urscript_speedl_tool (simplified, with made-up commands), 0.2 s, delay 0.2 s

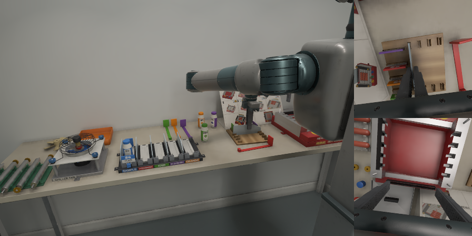R 739 432 1275, 0 100 0, -98 0 -18, 128. L 394 543 1137, 0 100 0, 11 0 -99, 7. Base. Camera 601, -2 38 93, 100 6 0

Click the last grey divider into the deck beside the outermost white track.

right: speedl(in_tool([0.000, 0.000, 0.000, 0.00, 0.00, 0.00]), a=5)
right: rq_move(0)
left: speedl(in_tool([-0.001, -0.001, -0.045, 0.00, 0.00, 0.00]), a=5)
left: rq_move(255)
set_base([0.000, 0.000, 0.00])
